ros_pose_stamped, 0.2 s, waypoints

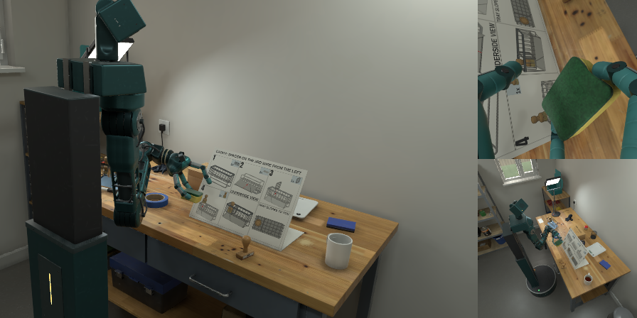R 384 -48 148, 17 -68 -71, -50 56 -66, 93, tips 0 -56 153, 47 27 152, -48 27 152. Base. Camera -717 -979 704, 79 54 -28, 58 -81 7
pose: {position: {x: 0.3842, y: -0.0482, z: 0.1483}, orientation: {x: 0.271, y: -0.884, z: 0.381, w: 0.021}}
gripper: {position: 0.0935}
thumb: {thumb_x: 0.0000, thumb_y: -0.0557, thumb_z: 0.1526}
index: {index_x: 0.0473, index_y: 0.0273, index_z: 0.1520}
middle: {middle_x: -0.0475, middle_y: 0.0274, middle_z: 0.1521}
base: {forward: 0.0000, left: 0.0000, turn_left: 0.000}

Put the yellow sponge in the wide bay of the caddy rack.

pose: {position: {x: 0.3954, y: 0.0064, z: 0.1545}, orientation: {x: 0.342, y: -0.876, z: 0.339, w: 0.023}}
gripper: {position: 0.0793}
index: {index_x: 0.0442, index_y: 0.0253, index_z: 0.1529}
middle: {middle_x: -0.0446, middle_y: 0.0256, middle_z: 0.1523}
